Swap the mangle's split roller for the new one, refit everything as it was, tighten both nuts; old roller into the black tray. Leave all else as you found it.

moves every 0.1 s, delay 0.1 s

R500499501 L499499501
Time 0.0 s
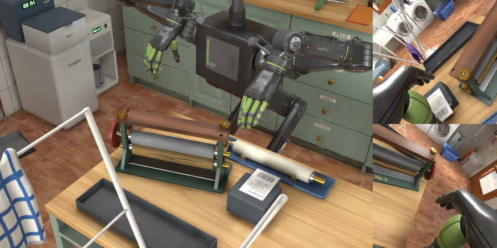C536 R482702605500600500432500426096t515488623i521606624m504606625r487607622l472604602e441661674 L549694521500600500569500573096t515512623i521394624m504394625r487393622l472396602e632672566

R500498501 L499497501
R499493501e500494500 L500492501e500494500
R499487501e500487500 L500486501e501488500
R499480501e500481500 L499480501e501482500
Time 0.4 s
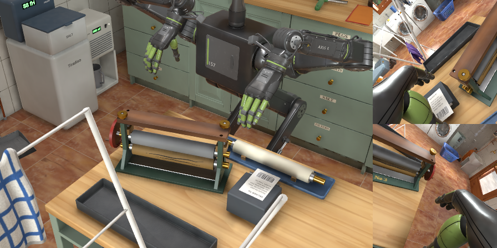C536 R482699605500600500432500426096t515488623i521606624m504606625r487607622l472604602e441659674 L549691521500600500569500573096t515512623i521394624m504394625r487393622l472396602e632669566

R500476501e501479500 L499476501e500478500
R500475501e501478500 L500475501e499477501
R500476501e501479500 L500476501e500479500
R499478501e500479500 L500477501e500480500
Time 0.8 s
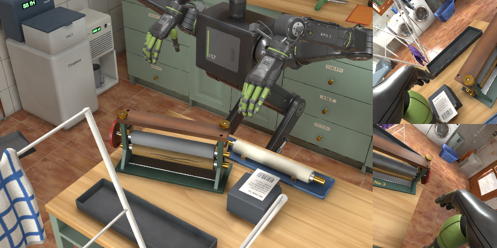C536 R482690605500600500432500426096t515488623i521606624m504606625r487607622l472604602e442652674 L549682521500600500569500573096t515512623i521394624m504394625r487393622l472396602e631661567

R499479501e500479500 L499478501e500479500
R499479501e500479500 L499478501e500479500
R500480501e500480499 L499480501e501481500
R500480501e500480499 L500480502e501481500
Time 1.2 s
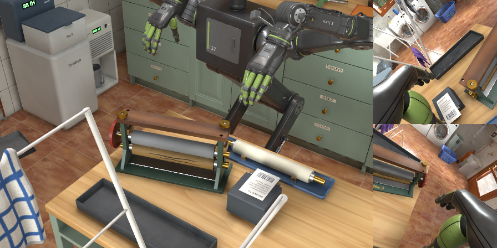C536 R482680604500600500432500426096t515488623i521606624m504606625r487607622l472604602e442640674 L549672521500600500569500573096t515512623i521394624m504394625r487393622l472396602e631650566

R500480502e500480499 L500479502e501481500
R500479502e500480500 L500479501e500480499
R500479501e500479500 L500479501e500480500
R499479501e500479500 L500478501e500480500
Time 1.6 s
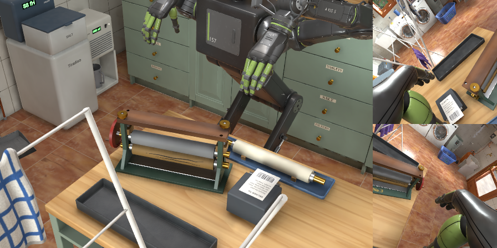C536 R482672605500600500432500426096t515488623i521606624m504606625r487607622l472604602e442634674 L549664521500600500569500573096t515512623i521394624m504394625r487393622l472396602e631644566

R500478501e500479500 L499477502e500479500
R500479502e500480499 L499479502e500480500
R500482502e499481499 L500482502e501482499
R499488502e499484499 L500487501e502487498
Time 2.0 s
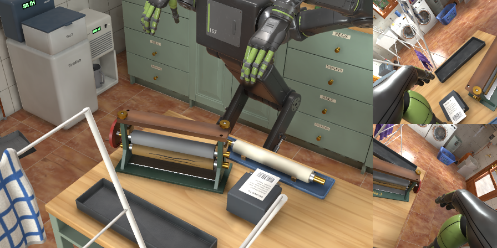C536 R482663605500600500432500426096t515488623i521606624m504606625r487607622l472604602e442625674 L548656521500600500569500573096t515512623i521394624m504394625r487393622l472396602e631635567

R500494501e499491499 L500493501e501493499
hold
hold
hold
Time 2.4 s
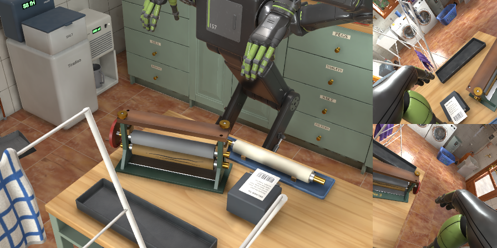C536 R482661604500600500432500426096t515488623i521606624m504606625r487607622l472604602e441621674 L549654521500600500569500573096t515512623i521394624m504394625r487393622l472396602e632631566

hold
hold
L500499501
L503500500500499500500
L506501499501497501500
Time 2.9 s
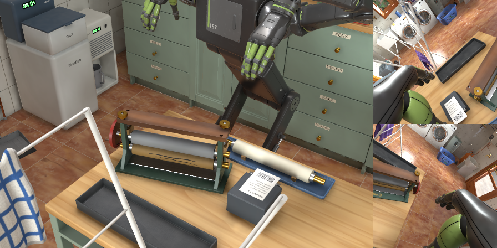C536 R482661604500600500432500426096t515488623i521606624m504606625r487607622l472604602e441621674 L549654521500600500569500573096t515512623i521394624m504394625r487393622l472396602e632631566

L510502498502496502500
L513505497503495503500e509511502
L515508496504493503500e511514502
L516510495504492504500e511517501
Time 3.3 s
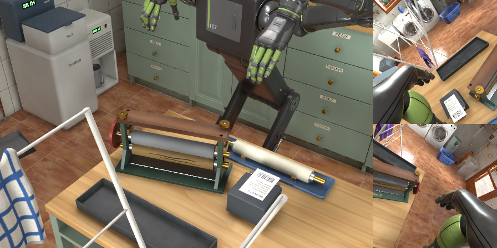C536 R482661604500600500432500426096t515488623i521606624m504606625r487607622l472604602e441621674 L552655520497600503564500577096t515512623i521394624m504394625r487393622l472396602e634635566

L517512495505492504500e512520501
L516516496506492505500e510522500
L513519496507492505500e509526498
L509521497508492505500e505529495
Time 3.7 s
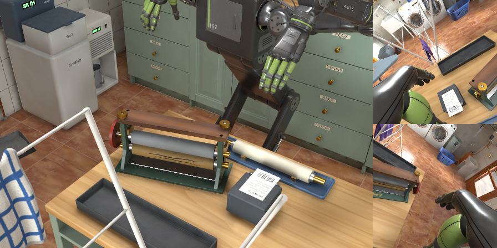C536 R482661604500600500432500426096t515488623i521606624m504606625r487607622l472604602e441621674 L559661517489599510555498584096t515512623i521394624m504394625r487393622l472396602e639643567

L504523499509493505500e503531494
L498526501510494505500e499531492
L491526503510495505500e496532489
L484525505509497504500e490533488
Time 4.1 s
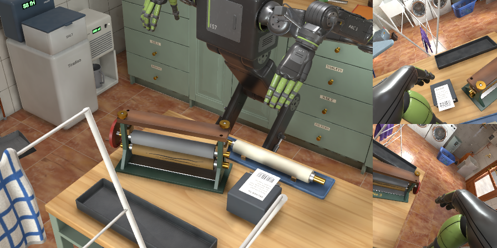C536 R482661604500600500432500426096t515488623i521606624m504606625r487607622l472604602e441621674 L561671516479595522546490588096t515512623i521394624m504394625r487393622l472396602e641657564

Re500499500 L476522508508499503500e484531484
L470521510508500502500e479528482
L463515513507501502500e473523480
L459512516506503501500e470517480
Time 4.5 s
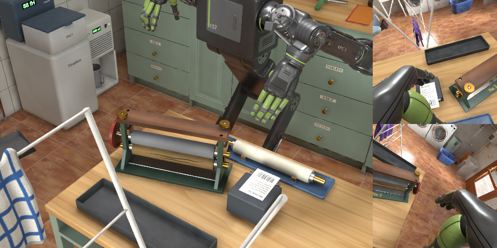C536 R482661604500600500432500426096t515488623i521606624m504606625r487607622l472604602e441621674 L550683520473590535544480587096t515512623i521394624m504394625r487393622l472396602e631673555

L456507519503504499500e467511480
L455503522501505498500e462508480
L455499524499505497500e460502481
L456495525497505496500e461494483
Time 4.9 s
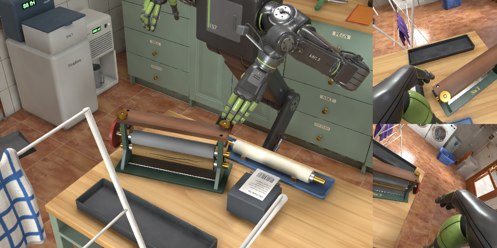C536 R482661604500600500432500426096t515488623i521606624m504606625r487607622l472604602e441620674 L533686526476588540549475584096t515512623i521394624m504394625r487393622l472396602e619676548

R500499502 L458492526495505496500e461488485
L462490526493505495500e463484488
L466489525492504495500e463481490
L470487524491503495500e466479492
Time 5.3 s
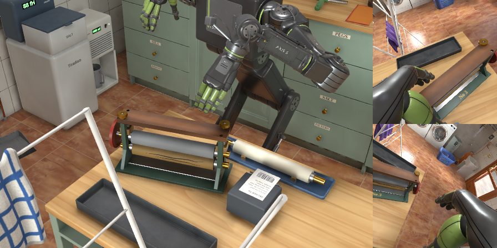C536 R482661604500600500432500426096t515488623i521606624m504606625r487607622l472604602e441620674 L513683538486593534554478581096t515512623i521394624m504394625r487393622l472396602e598669541

L474488522490502495500e469477496
L478486520489502496500e471472499
L482489518489501496500e474475501
L485488516489501497500e478477502
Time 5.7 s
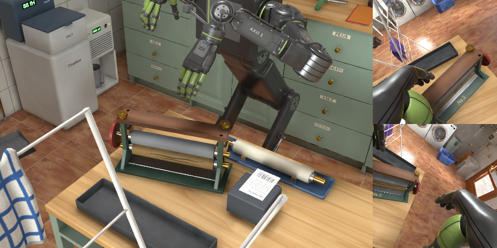C536 R482661604500600500432500426096t515488623i521606624m504606625r487607622l472604602e442620674 L503679546494598520555486582096t515512623i521394624m504394625r487393622l472396602e586658540

L488489513490500497500e481478503
L490491510491500498500e484480504
L492492508492500498500e488483504
L495493507494500499500e490487504
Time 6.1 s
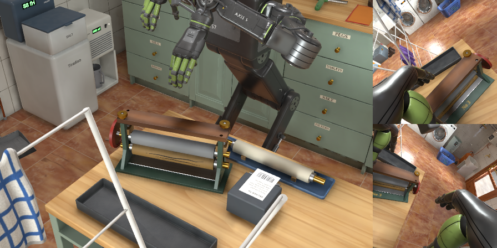C536 R482661605500600500432500426096t515488623i521606624m504606625r487607622l472604602e441620674 L498675549498600508555495584096t515512623i521394624m504394625r487393622l472396602e580651540

L497495505496500499500e494492502
L499497503497500499500
hold
L500499501
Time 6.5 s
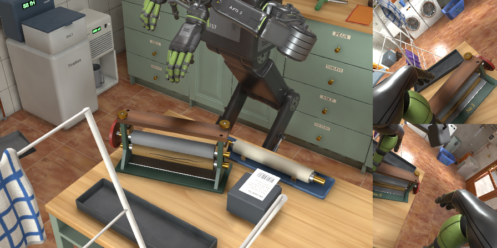C536 R482661605500600500432500426096t515488623i521606624m504606625r487607622l472604602e441620674 L497674551500600500554500584096t515512623i521394624m504394625r487393622l472396602e577647542

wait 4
L501498502
hold
L501498502
hold
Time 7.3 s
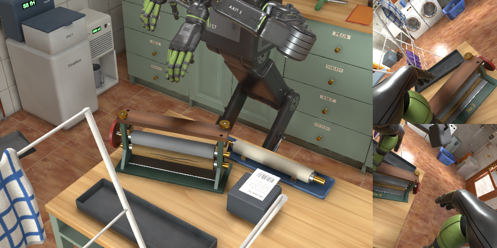C536 R482661605500600500432500426096t515488623i521606624m504606625r487607622l472604602e441620674 L497673551500600500554500584096t515512623i521394624m504394625r487393622l472396602e577647542

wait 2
B500501509
B501502525
B501503542
B501504554
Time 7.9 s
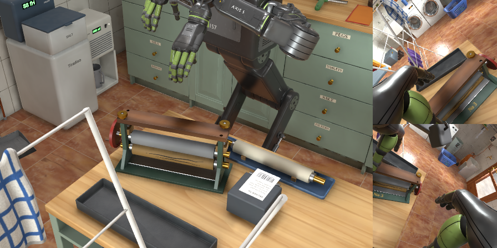C536 R484661602500600500435500424096t515488623i521606624m504606625r487607622l472604602e441620670 L500673550500600500552500586096t515512623i521394624m504394625r487393622l472396602e581647542

B501505561
B501505561
B501505555
B501503543
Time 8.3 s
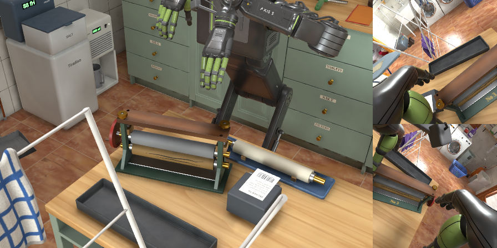C536 R497661590500600500449500414096t515488623i521606624m504606625r487607622l472604602e443620649 L522673540500600500536500593096t515512623i521394624m504394625r487393622l472396602e603647548

B501502526
hold
hold
hold
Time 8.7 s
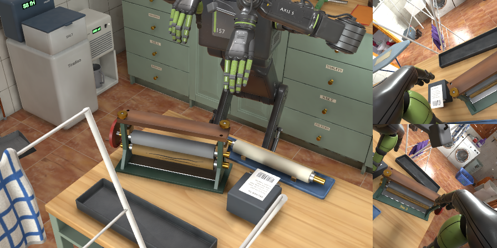C536 R504661585500600500457500410096t515488623i521606624m504606625r487607622l472604602e445620639 L534673538500600500528500596096t515512623i521394624m504394625r487393622l472396602e613647552

hold
hold
R497502498t500503501i500497501m500496500r500497500l500498501 L499501497t500497501i500503501m500504500r500504500l500502501
R492505494t500512501i500488501m500488500r500488500l500491505 L497505493t500489501i500512501m500512500r500512500l500509505
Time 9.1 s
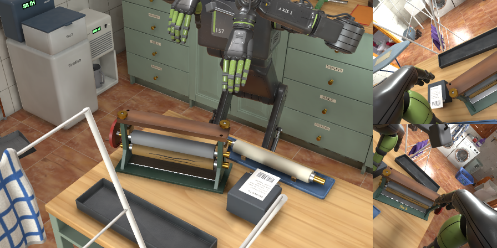C536 R504661585500600500456500410096t515488623i521606624m504606625r487607622l472604602e445620639 L533673538500600500528500596096t515512623i521394624m504394625r487393622l472396602e613647552

R483510487500499500500m500488500r500488500l500492504 L493511487t500488501m500512500r500512500l500508504
R475515480500498500500t500512500i500489500m500488500r500489500l501493503 L490516482t500488500i500511500m500512500r500512500l501507503
R469519475500497500500t500511500i500489500m500488500r500488500l501489503 L490525481t500489500i500511500m500512500r500512500l501511503
R466521473499497500500t500513500i500488500m500488500r500488500l500487502 L492532484t500488500i500512500m500512500r500512500l500513502
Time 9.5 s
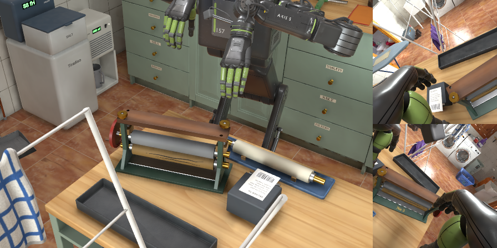C536 R498665579500600501458500409077t515501624i521593625m504593625r488594622l473594607e441625639 L531678532500600501528499596077t515499624i521407625m504407625r488407622l473406607e611650551

R466521473499497500500t500513500i500489500m500488500r500488500l499489500 L496534492t500487500i500511500m500512500r500512500l499511500
R466521473499497500500t500501500i500501500m500499500r500494500l499497499e488520503 L499530498t500499500i500499500m500501500r500505500l499503499
R467521473499497500500t501512498i500494499m500497499r500495500l500498499 L501521501t501487498i500506499m500503499r500505500l500502499
R466522472499497500500t500503500i500495500m500495500r500496500 L501513502t500497500i500505500m500504500r500503500l500502500
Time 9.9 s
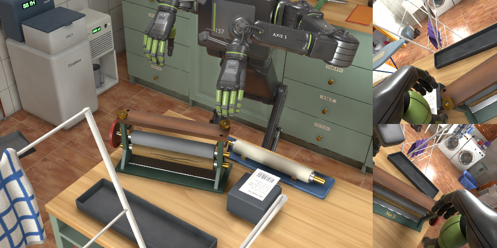C536 R483675566500600500462501407052t515514625i521581626m504580625r488580622l472580609e435635640 L528692527500600501528499596052t515486625i521419626m504420625r488421622l473420609e611657549

R466523472500496500500t500504500i500495500m500495500r500497500 L500505501t500496500i500505500m500505500r500503500
R466522471500496500500t500505500i500497500m500499500l500499500 L500501501t500495500i500503500m500501500
R466521471499497501500t501523495i500488498m500495499 Lt501477495i500512498m500505499
R467521472499497501500t500499500i500499500m500499500e500514493 Lt500494499i500504499m500502499
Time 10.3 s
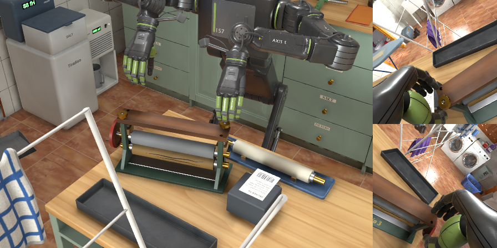C536 R466686551500600501468501405039t515522624i521575625m504577625r488576622l473578609e431646638 L528696527500600500528500596039t516478624i521425625m504423625r488424622l472422609e612659549

R470519475499497500500e501512493 Lt499508501i500497500m500501500
R474516479499498500500i500506501 Li500493501
R482511485499499500500 Lm500499501
R490506491
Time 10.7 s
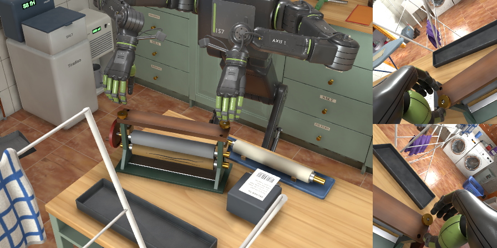C536 R455694542500600501472501404040t515520624i521574625m504575625r488576622l473578609e432650636 L528696527500600500528500596038t515479624i521426625m504425625r488424622l472422609e612659549

R496501496
hold
hold
hold
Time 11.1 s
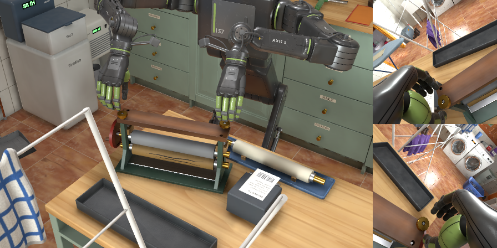C536 R452696539500600500472500404042t515519624i521575625m504575625r488576622l473578609e432652635 L528696527500600500528500596042t515482624i521425625m504425625r488424622l472422609e612659549

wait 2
R501498502
hold
R501498501
hold
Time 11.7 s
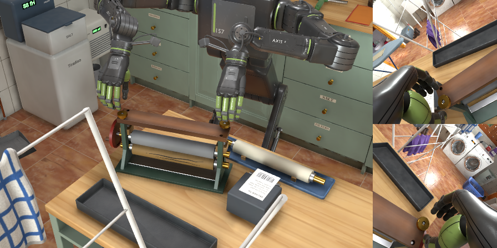C536 R452696539500600500472500404042t515519624i521575625m504575625r488576622l473578609e432652635 L528696527500600500528500596042t515482624i521425625m504425625r488424622l472422609e612659549

hold
R501503499t500501500i500499500r500498500l500499500 L501503500t500498500r500502500l500501500e500500500
R502509498t500506500i500497500m500499500 L501508498t501494500i500502500m500501500e501501500
R502515497t500501500i500499500m500501500l500499500 L501514497499501500500t500499500i500499500m500501500l500501500
R502518496m500499500 L501518497i500501500m500501500
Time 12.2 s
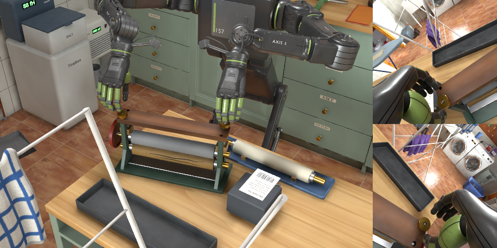C536 R453698538500600500472500404038t515522624i521573625m504575625r488574622l473577609e432653634 L528698526500600500528500596038t515478624i521426625m504425625r488425622l472423609e612660549

R502516498 L501516499t500502500
R500511499i500499500m500500501r500499500l500498500 L498511500i500499500r500501500l500502500
R489505498t500506500i500496500m500499500 L487504498t501494499i500502500m500501500
R479502498t500501500i500499500m500499500 L476500498t500499500i500500501m500501500r500501500
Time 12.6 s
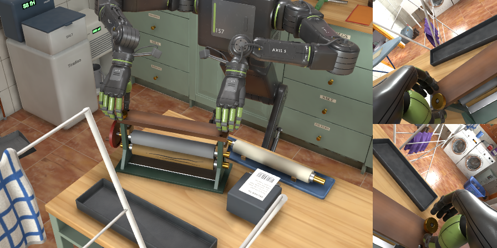C536 R453705536500600500472500404039t515520624i521573625m504575626r488574622l473576609e433656633 L528705525500600500529500596039t515480624i521425625m504426625r488426622l472424609e610663549

R486500510t500507499i500496499m500497499 L475499512t500492499i500505500m500502500
R501499522t500499500i500501500m500498500e491497516 L484499526t501485497i500509498m500505499
R520497515m500499500e498494505 L507498519t500502500i500501499m500501500
R534497499 L531498502i500497500
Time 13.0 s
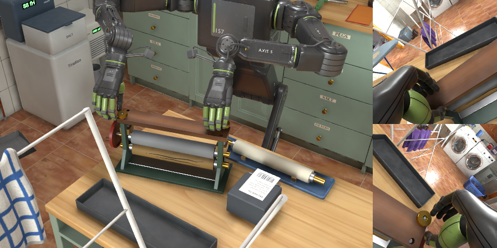C536 R449705541500600500472500404034t515524624i521572625m504572625r488573622l472575609e430655637 L519705531500600500529500596022t516468623i521432624m504430625r488427622l472425609e605663548

R546498487 L543499490t499510502e539500506
R544499484i501492499 L543501486r499506499e537500507
R517498484m501494499 L525500481e518500505
R483498485r501496499 L500499478i499505500
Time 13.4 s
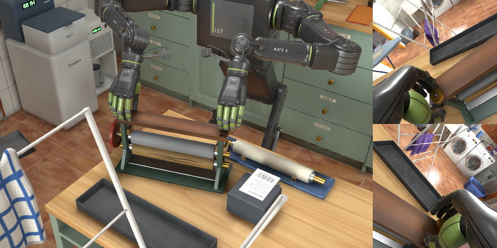C536 R462705537500600500472500404037t515521624i521572625m504574625r487576622l472575609e435654630 L532704527500600499529501596039t515478624i522424625m504426626r488427622l472425609e617663550

R458501497i500501500 L472499491
R452498509i500501500e487503518 L454497508
R470501523e485499522 L460499525t502499500i500499500
R492501527t494505499 L477499530t507493500i500499500
